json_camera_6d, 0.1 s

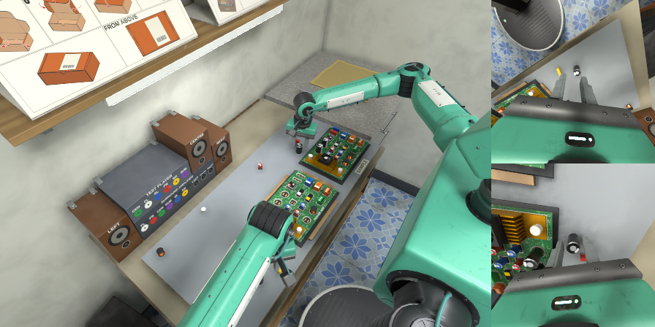R 222 -69 1176, 5 68 73, -93 -23 28, 38. L 57 260 712, 4 69 73, -98 16 -9, 29. Base. Camera 867, -4 -68 -73
{"right": {"position": [0.222, -0.069, 1.176], "rotation": [-0.356, 0.693, -0.627, -0.933, -0.230, 0.276], "gripper": 0.038}, "left": {"position": [0.057, 0.260, 0.712], "rotation": [0.183, 0.710, -0.680, -0.982, 0.162, -0.095], "gripper": 0.029}, "base": [0.000, 0.000, 0.000]}

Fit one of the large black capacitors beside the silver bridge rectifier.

{"right": {"position": [0.222, -0.070, 1.176], "rotation": [-0.356, 0.693, -0.627, -0.934, -0.235, 0.270], "gripper": 0.000}, "left": {"position": [0.057, 0.260, 0.712], "rotation": [0.183, 0.710, -0.680, -0.982, 0.162, -0.094], "gripper": 0.029}, "base": [0.000, 0.000, 0.000]}
